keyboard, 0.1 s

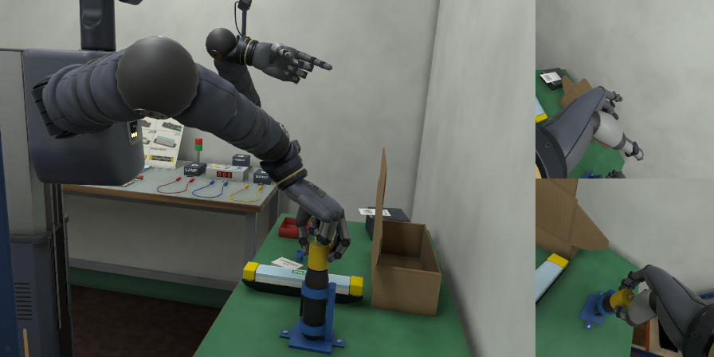R 111 333 802, -1 100 -1, 95 1 -32, 28, tips 15 25 124, 24 67 125, 7 70 125, -10 43 56, -22 42 51. L 90 -1 1050, 59 14 -79, -78 -17 -61, 72, tips 15 12 123, 16 -105 124, 6 -43 75, -10 -40 66, -21 -39 60. Base. Camera 516, 1 24 97, 100 -5 0

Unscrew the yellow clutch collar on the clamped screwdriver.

R> q3 x15 L> x1
